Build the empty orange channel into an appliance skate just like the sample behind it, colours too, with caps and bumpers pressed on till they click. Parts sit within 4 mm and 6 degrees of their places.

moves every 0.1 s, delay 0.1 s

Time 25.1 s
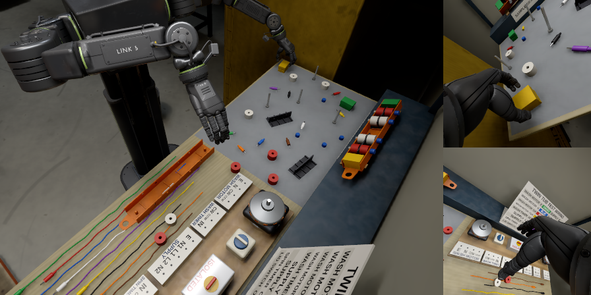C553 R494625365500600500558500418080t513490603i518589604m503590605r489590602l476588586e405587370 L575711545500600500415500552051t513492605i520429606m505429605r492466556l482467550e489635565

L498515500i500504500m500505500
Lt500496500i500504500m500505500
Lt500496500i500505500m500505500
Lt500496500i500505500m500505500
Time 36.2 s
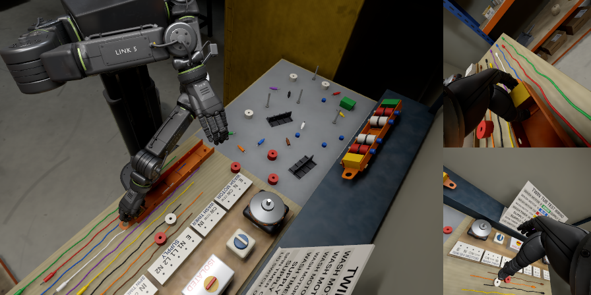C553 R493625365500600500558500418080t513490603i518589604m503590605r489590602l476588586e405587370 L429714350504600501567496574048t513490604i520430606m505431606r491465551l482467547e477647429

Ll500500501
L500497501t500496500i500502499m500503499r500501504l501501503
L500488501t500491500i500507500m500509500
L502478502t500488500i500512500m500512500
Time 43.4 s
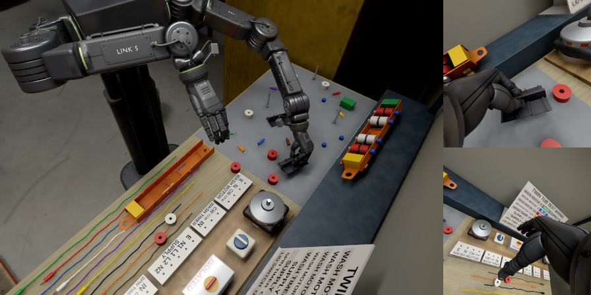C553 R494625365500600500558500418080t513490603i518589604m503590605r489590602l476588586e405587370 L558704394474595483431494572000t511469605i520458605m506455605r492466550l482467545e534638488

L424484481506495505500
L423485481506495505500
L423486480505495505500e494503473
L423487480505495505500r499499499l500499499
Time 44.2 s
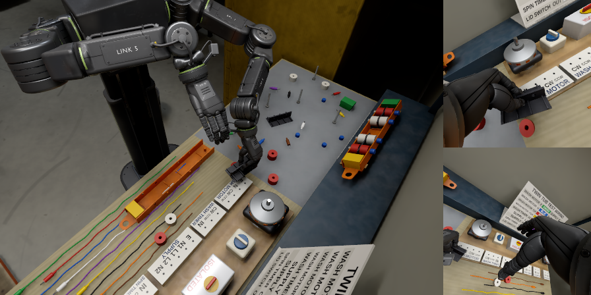C553 R494625365500600500558500418080t513490603i518589604m503590605r489590602l476588586e405587370 L511696381465593491425478562000t512468604i520457606m505455605r491465547l482465542e529641472

L423493481505495505500e478494449
L423494481505495505500e476483445
L423494481506495505500e472475442
L424496481506495505500e466469440
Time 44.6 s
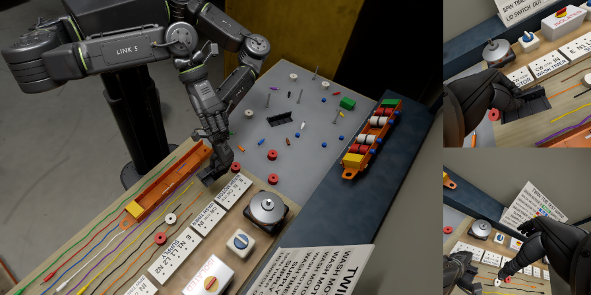C553 R493625365500600500558500418080t513490603i518589604m503590605r489590602l476588586e405587370 L487694375460592494423470557000t512468604i520457606m505455605r491465547l482465542e522638455

L424498481506495504500e460470442
L425500481506495504500e454474446
L426504482505495504500e449482451
L428509483505495504500e445498459
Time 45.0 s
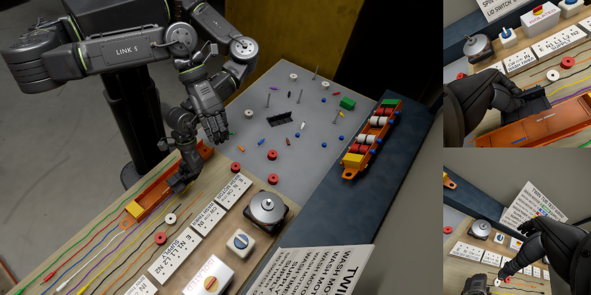C553 R493625365500600500558500418080t513490603i518589604m503590605r489590602l476588586e405587370 L463694369456590498422463550000t512468604i520457606m505455605r491465547l482465542e509629438

L440515486504496504500e451516472
L460522491503497503500e463529486
L478522496e478530497
L492516500
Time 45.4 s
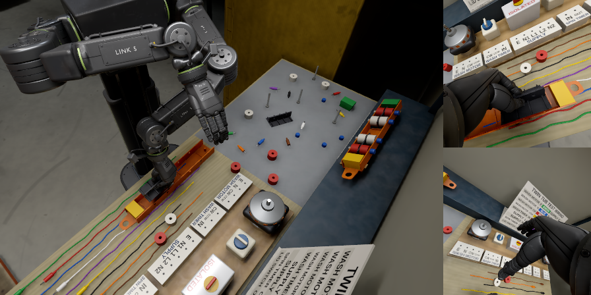C553 R493625365500600500558500418080t513490603i518589604m503590605r489590602l476588586e405587370 L445699364453588500421458545000t512468604i520457606m505455605r491465547l482465542e496635431

hold
L500503502
hold
hold
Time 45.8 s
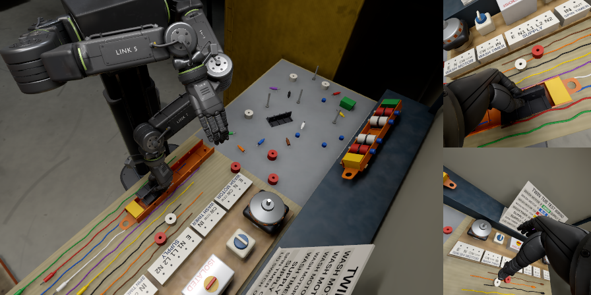C553 R493625365500600500558500418080t513490603i518589604m503590605r489590602l476588586e405587370 L444702364452588500421457544000t512468604i520457606m505455605r491465547l482465542e495638431

hold
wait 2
L501500502
L502500502i500503498r500499499
hold
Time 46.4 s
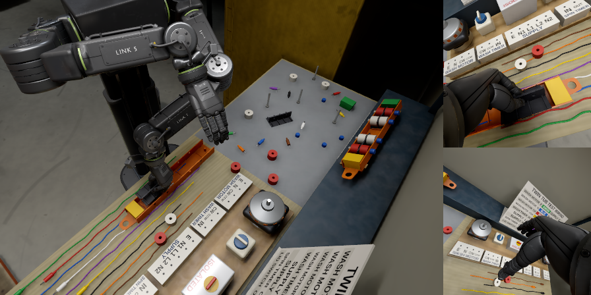C553 R493625365500600500558500418080t513490603i518589604m503590605r489590602l476588586e405587370 L444702364452588500421457544000t512468604i520457606m505455605r491464547l482465542e495638432

hold
hold
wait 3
L498501501502500503500
L497504500503500505500
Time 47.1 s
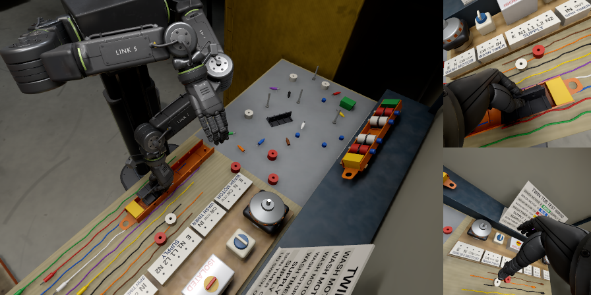C553 R493625365500600500558500418080t513490603i518589604m503590605r489590602l476588586e405587370 L445702364452588500421457544000t512468604i521458606m505455605r491464547l482465542e495638432

L497508500503500505500
L498512500
L501515500500500502500
L503516499499500502500
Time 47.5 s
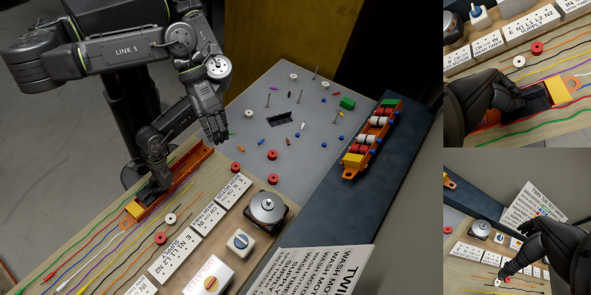C553 R493625365500600500558500418080t513490603i518589604m503590605r489590602l476588586e405587370 L444705364448585503423452543000t512468604i521458606m505455605r491464547l482465542e494640432

L503515500497500501500
L502513501496500501500
L500509503493499497500
L497509505490499493500i499501499m499502499
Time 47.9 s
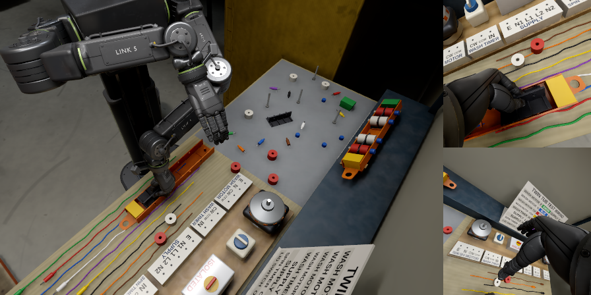C553 R493625365500600500558500418080t513490603i518589604m503590605r489590602l476588586e405587370 L445709363447585500424453545000t512469605i520458605m505457603r491464547l482465542e494642433

L495509506487499488500e498511504
L494509507484499485500e496514504
L495508507483498484500m500499500e494518506
L495507507483498484500e491521507
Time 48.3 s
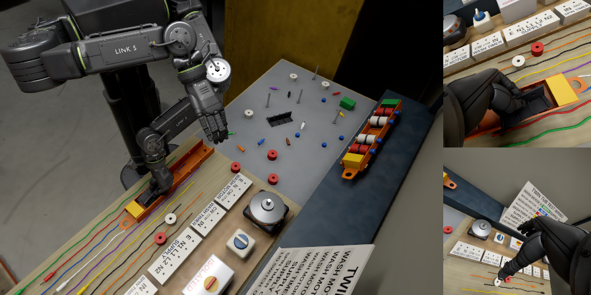C553 R493625365500600500558500418080t513490603i518589604m503590605r489590602l476588586e405587370 L444710364459590487419470550000t513470605i520457606m505458603r491464547l482465542e494645434

L494507507485498486500t500486495i498507497m500501499e489522507
L495507506488498489500e490520506
L496507506492499493500e494517507
R499499501 L497508506e496515507
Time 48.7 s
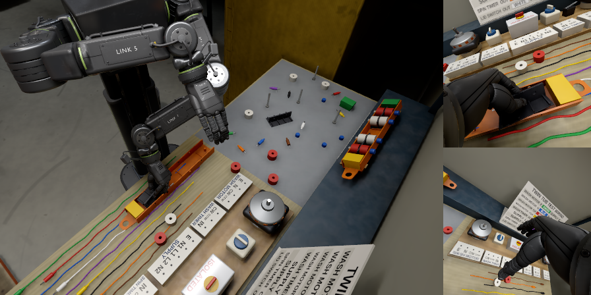C553 R493625365500600500558500418080t513490603i518589604m503590605r489590602l476588586e405587370 L444711365472592473415489551001t515470605i521455606m505457603r491464547l482465542e492650436

L498508506498499497500e495514507
L497508505500499497500e493512504
L497509505502499496500e491505499
L496509504503499496500t498489497i498508498m500501500e490497493
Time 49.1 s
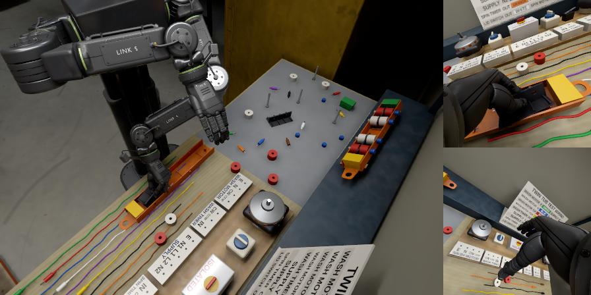C553 R493625365500600500558500418080t513490603i518589604m503590605r489590602l476588586e405587370 L444711366475592472415493552002t516470605i521454607m505458603r491464547l482465542e491653437

L496510503504499496500t499496499i499503499e490493491
L496510502503499496500t499501500i500499500m500499500e490493491
Lt499502500
L496508502501499498500t498501500i499498500m500497500
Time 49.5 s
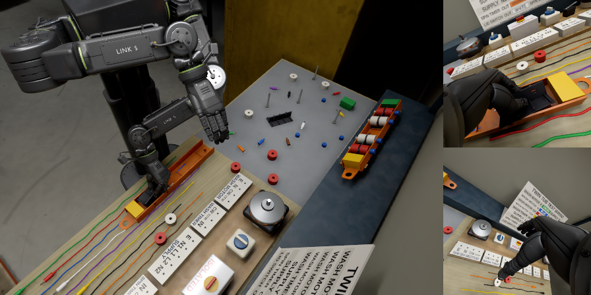C553 R494625365500600500558500418080t513490603i518589604m503590605r489590602l476588586e405587370 L444711366478595475414494551004t518472605i521453607m505457603r491463547l482465542e490650434

L496508502t498502500i500497500m500496500
Lt497506500i499494499m500492501r500501501l500500501
Lt495508500i499489498m500488502r500501503l501502502
Lt493509500i499490498m501485503r501503507l500501503
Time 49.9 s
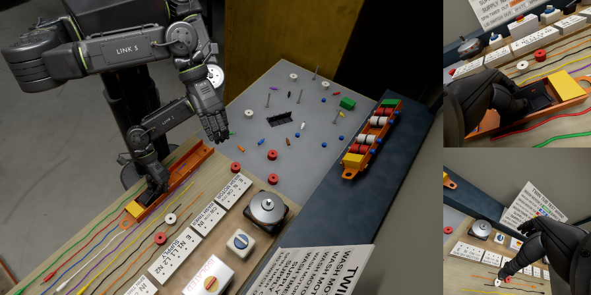C553 R493625365500600500558500418080t513490603i518589604m503590605r489590602l476588586e405587370 L444712366480595476414494551007t518472604i520450607m505456601r491463547l482465543e489649434

Lt492509501i500497499m501483505l501502506
Lt491511502m501482505r501504508
Lt496505502i501500500m501492504r500501504l500501504
Lt497500501i500502499m500497502r500500501l500500501
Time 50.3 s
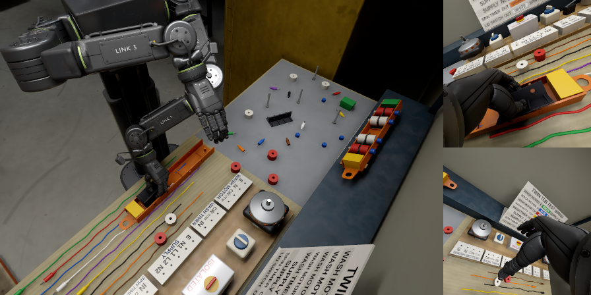C553 R493625366500600500558500418080t513490603i518589604m503590605r489590602l476588586e405587370 L443712366480595476414495551012t515472603i520445605m505451603r492467555l482467549e488649434

Lt498497500i500502499m500499501r499499499l500500499
Li499503500r500500498l500500498
L500504500501500502500r500500498e500497498
L500500500504499504500i500501500r500500498l500500498e502493497
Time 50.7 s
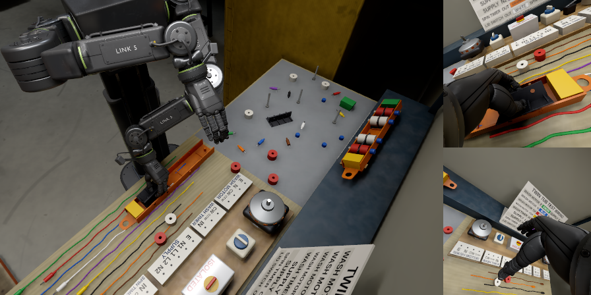C553 R493625366500600500558500418080t513490603i518589604m503590605r489590602l476588586e405587370 L443712366480595476414495551010t515472603i520447605m505452603r492466553l482467548e489649434

L501497498507499508500t498504502i501499501m500494503r500500502l500500501
L502495497510499512500t497505502i501499500m501492503r500501503
L504494496512500515500t498505502m501491503r500500503
L505495496514500517500t499500501i500503500m501497503l500500502
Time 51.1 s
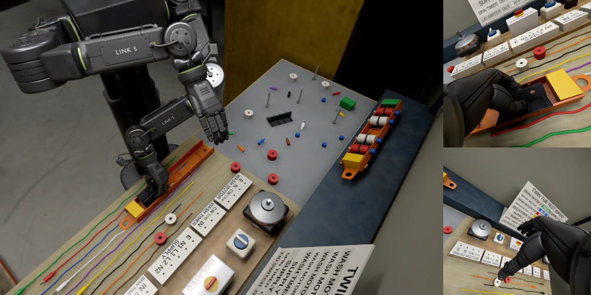C553 R493625365500600500558500418080t513490603i518589604m503590605r489590602l476588586e405587370 L443711366472595483414484549012t513474604i520447605m505452604r492467555l482467549e490647433

L506497495514500517500t500494500i500504500m500501502
L506498495513500517500t500492499i500504500m500502501
L504499497509500513500t500492499i500505500m500503501
Lt500499499i500505500m500498501
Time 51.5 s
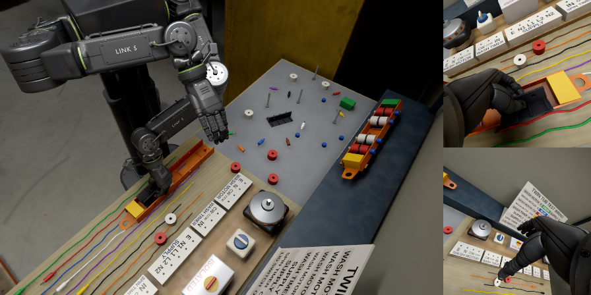C553 R493625365500600500558500418080t513490603i518589604m503590605r489590602l476588586e405587370 L444710365456590497419462545005t512471605i520451605m505456604r492466556l482467550e492647434

Li500505500
Li500505500
Lt500493498i499501499m500501500
Lt501488497i498502498m500502499r500500498l501500498
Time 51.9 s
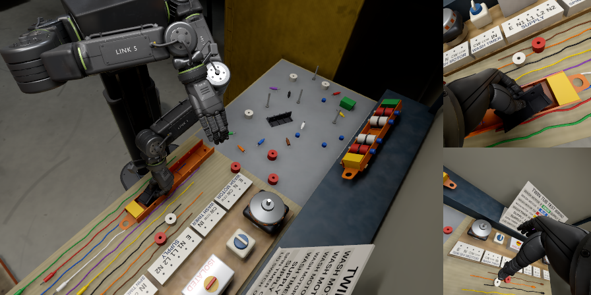C553 R493625365500600500558500418080t513490603i518589604m503590605r489590602l476588586e405587370 L444709365452588499421457544003t512471604i521456606m505457604r492466556l482467550e493647434

Lt501485496i498503498m500504499
Lt501487496i499504498r500500497
Lm500504498l501500498
Lt501489496i499505498m500505497r500500498
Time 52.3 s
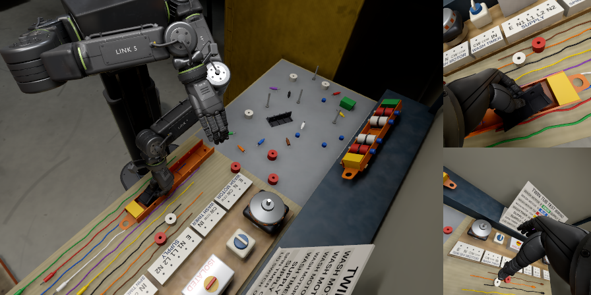C553 R493625365500600500558500418080t513490603i518589604m503590605r489590602l476588586e405587370 L444709365452588499421457544000t513468604i519455605m505457605r492466553l482467548e493647435

Lr500500498l500500498
hold
L500500500500501500500r500500498l500500498
L500498500499505501500e504495500
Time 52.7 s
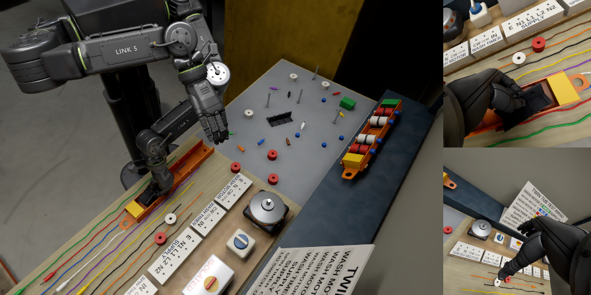C553 R493625365500600500558500418080t513490603i518589604m503590605r489590602l476588586e405587370 L444709365452588499421457544000t513469604i519455605m505457604r492466551l482467546e493647435

L500495500497509503500t500488496i500504499r500500498l500499498e509490500
L502494499495513504500e514490502
L503494498494515505500
L503496499496512504500t500489496i499504498m499506497r500499499l500499499
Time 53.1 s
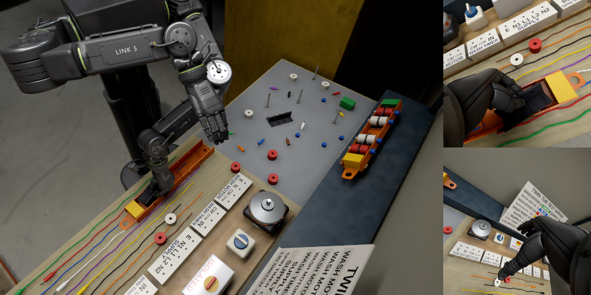C553 R493625365500600500558500418080t513490603i518589604m503590605r489590602l476588586e405587370 L444708364450586501427456553000t513468604i520455605m506456605r492466549l482466544e496645435

L501497500
hold
hold
Lr499499499
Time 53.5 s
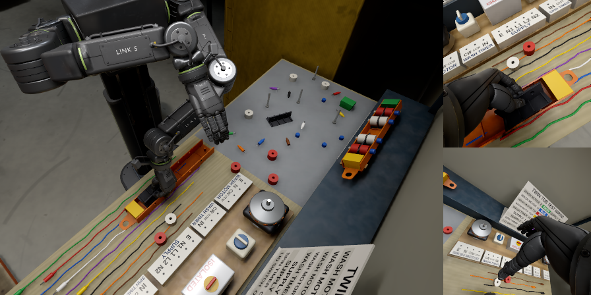C553 R493625365500600500558500418080t513490603i518589604m503590605r489590602l476588586e405587370 L445708364447585503433456560000t513468604i520455605m505456605r492465548l482465543e497645436

hold
hold
L500499501496502496500
L499500500493504493500
L498501501491504490500
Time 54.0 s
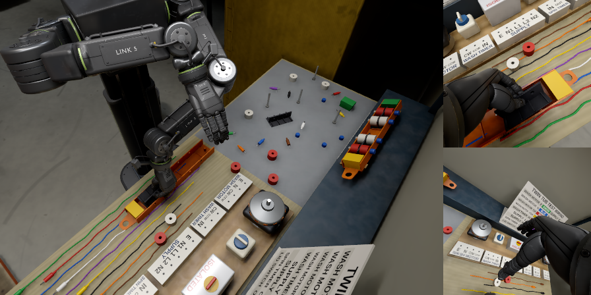C553 R493625365500600500558500418080t513490603i518589604m503590605r489590602l476588586e405587370 L445708364450587502433460562000t513468604i520455605m505456605r491465547l482465543e498644436

L497502501491503490500
L496503503491501490500
L496503504490500491500
L496504505489500489500
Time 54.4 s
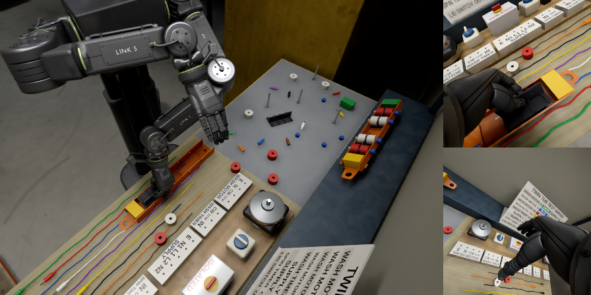C553 R493625365500600500558500418080t513490603i518589604m503590605r489590602l476588586e405587370 L444709364460591494430473567000t513468604i520455605m505456605r491465547l482465543e497645435

L495504506486499487500e494503499
L494504507484499486500
L493504508483499486500
L494504507484499487500e490514502
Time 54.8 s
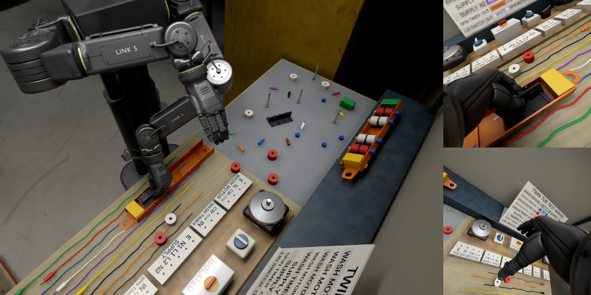C553 R493625365500600500558500418080t513490603i518589604m503590605r489590602l476588586e405587370 L443710365473594479427494569000t513468604i520455605m505457605r491465547l482465543e495646435

L495503507486499489500e490519505
L497502506491499492500e493516506
L499502506e497510504
L500502504499499497500
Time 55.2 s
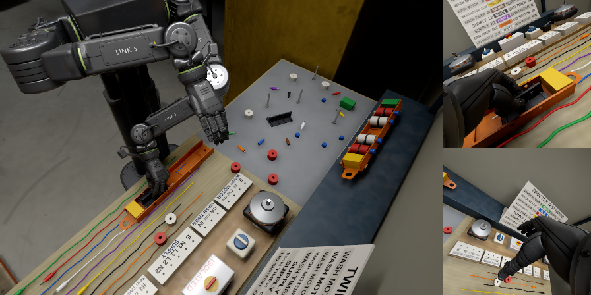C553 R493625365500600500558500418080t513490603i518589604m503590605r489590602l476588586e405587370 L442711366483593468427510568000t513468604i520455605m505456605r491465547l482465543e493651437

L501502503501500497500t499490497i499503499m499507496r500499499
L500501502503500497500
L499501501504500496500t499492497i499502499m500506497e494504500
L498502500504500497500t500497499i500501499m500502499r500501500
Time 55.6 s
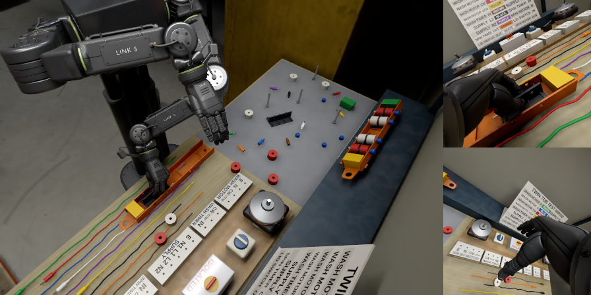C553 R493625365500600500558500418080t513490603i518589604m503590605r489590602l476588586e405587370 L443712366486594470427511568000t512468604i520454605m505456605r491464547l482465543e492651436

L498502500504500497500t500501500i501500500m501500500e492508502
Lt500502500i500499500m500499500
Lt500502500i500498500m500498500
Lt500503500i500498500m500498500
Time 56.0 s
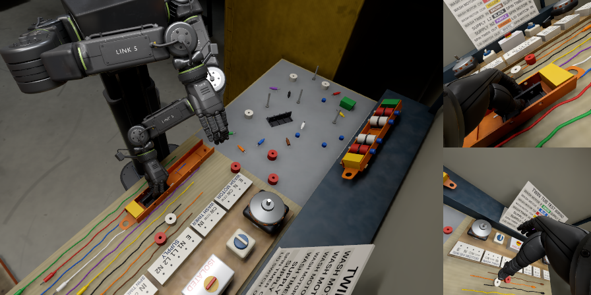C553 R493625365500600500558500418080t513490603i518589604m503590605r489590602l476588586e405587370 L442713366488596473428510568004t512470604i520453605m505454605r491465547l482465543e490653437

Lt500505500i500495500m500493500r500500501l500500501
Lt500504500m500493500r500501503l501502502
Lm500495500r500499504l500501504
Li500498500m500495501r500501505l500501503
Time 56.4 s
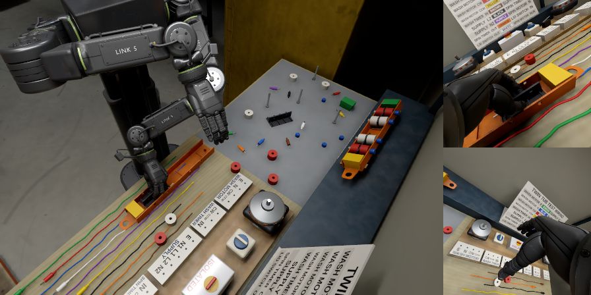C553 R493625365500600500558500418080t513490603i518589604m503590605r489590602l476588586e405587370 L442713366488596473428510568011t512473604i520448605m505451604r492465550l482467545e490653437

Lm500494501
Lt500502500m500494501r500500503l500500501
Lt500503500m500493502r500500502l501500501
Lt500503501m500492503r500500502l501500501
Ri499500500m500494500r500499500 Lt500504501l500500501
Ri497500500m500472495r500483501l501493503 Lm501491503l500500501
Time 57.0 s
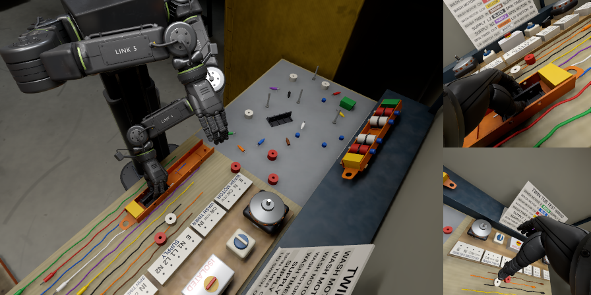C553 R493625365500600500558500418080t513490603i518589604m503589605r489590602l476588586e405587370 L442713366488596473428510568012t512473604i520447605m505450604r492466555l482467548e490653437

Ri496500500m501453477r501456489l503469505 Ll500500501
Ri496500500m502457464r502447464l506449488 Lt500504501m501491503l500500501
Rm502477467r502465456l505455464 L501501500t500504501m501490503
Rr501487469l505478461 Lt500504501l501500501
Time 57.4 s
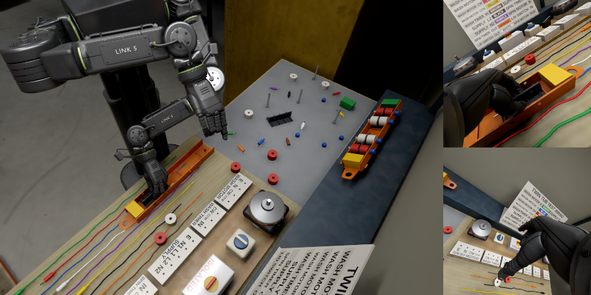C553 R493625365500600500558500418062t513490603i513589604m505540577r491538580l479543584e405587370 L442712367488596473428510568013t513474604i520447605m505449605r492466555l482467549e490653437

Rm500498493
Rm500499495r500500498 Lt500505500m500490502
R499502499t500502501i500493502r500501496l500500498 L501499500m500489502
R492512493502499498500t500508501i500487501l500500499e487502494 L501492499e503487493
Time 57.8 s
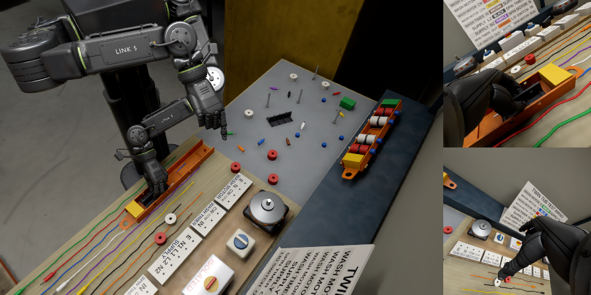C553 R493625365500600500558500418060t513489603i513589604m505536564r491533559l482533551e405587370 L442712367488596473428510568013t513473604i520447605m505449605r492466555l482467550e490653437

R484524486505498495500t500511501i500485501 L502482500e506472486
R474537477507497492500t500512501i500489500 L505473500e509458481
R466547470509496490500i500496500 L509467501t500499500m500498500e513454484
R461552466510495489500t500505499i500497500 L523466502t500497500m500506499e523456493
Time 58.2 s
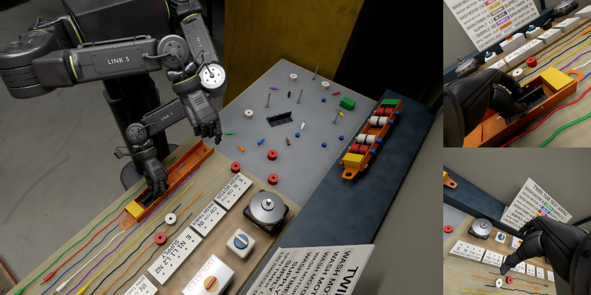C553 R489633360505600505559501420039t513502606i513572605m505536562r491534556l482533550e394592365 L443707366488596473428510568023t513478605i520447605m506439607r492466555l482467550e492643432

R459555464511495488500t500503498i500499500 L540468503m500508498e534461504
R459556464511495488500t500499500i500494500 L554474503m500506499e543468515
R460556464511495488500t500513500i501483498m500500498r500500498l500500498 L563480504e545475522
R460556464511495488500t500503500i500501500m500501500r500500499l500500499 L566485504e543480526
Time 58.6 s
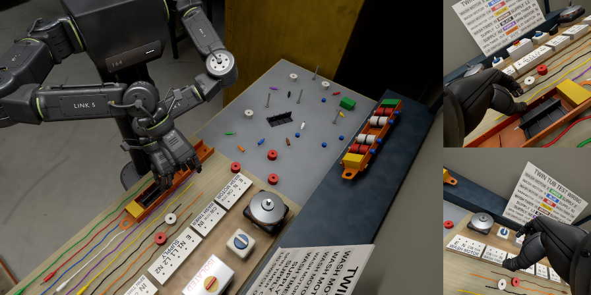C553 R476650349517597517564502423034t513505605i513568605m505536562r491534556l482533550e376606359 L455698366488596473428510568016t513475605i520447605m505446605r492466555l482467550e504632435

R460556464511495488500m500500501r500500501l500500501 L563488504e538484527
R459556463511495488500m500500501r500500501l500500501 L553490503e531486524
R460557463511495488500 L540491502
R460557463510495487500 L525494502
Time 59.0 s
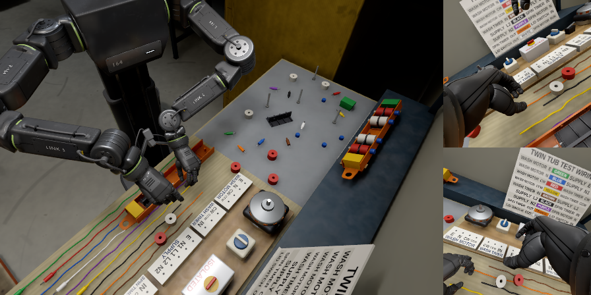C553 R465668338527591531569504428032t513509605i513570605m505536562r491534556l482533550e363618360 L474694367488596473428510568016t513475604i520447605m505447605r492466555l482467550e515627443

R461558463510496487500
R462559464510496488500
R463561466510496488500
R467564470510495488500
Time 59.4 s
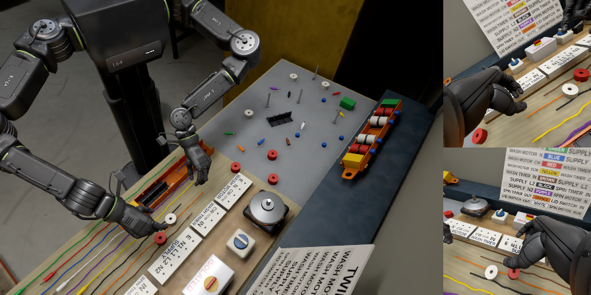C553 R453686326536582543573503432032t513508605i513571605m505536562r492534556l482533550e359634363 L478693367488596473428510568016t513475604i520447605m505447605r492466555l482467550e517627445

R471564477509496488500
R483555490507497490500
R494543502505498492500
R500526507
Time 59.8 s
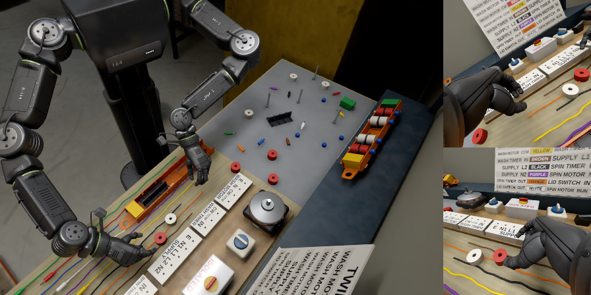C553 R445705319544573553577501436032t513508605i513571605m505536562r491534556l482533550e368648367 L478693367488596473428510568016t513475604i520447605m505447605r492466555l482467550e517627445

R502513507
hold
hold
hold
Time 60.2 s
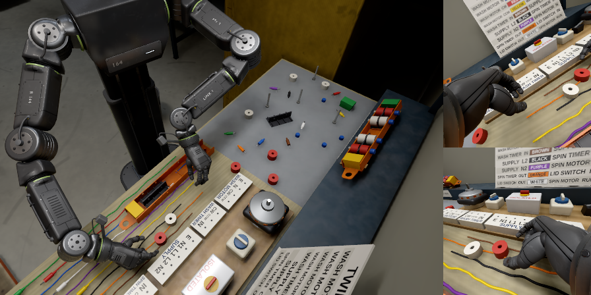C553 R445710320545570555577500436032t513508605i513571605m505536562r491534556l482533550e371651368 L478693367488596473428510568016t513475604i520447605m505447605r492466555l482467550e517627445

hold
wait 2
R500497503
hold
hold
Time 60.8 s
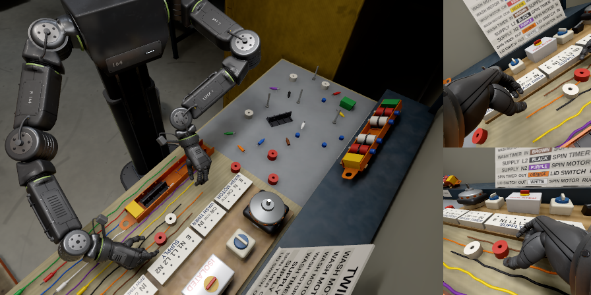C553 R445710320545571554577500436032t513508605i513571605m505536562r491534556l482533550e370651368 L478693367488596473428510568016t513475604i520447605m505447605r492466555l482467550e517627445

hold
hold
R504502506
R508507509500499500500
R511511512
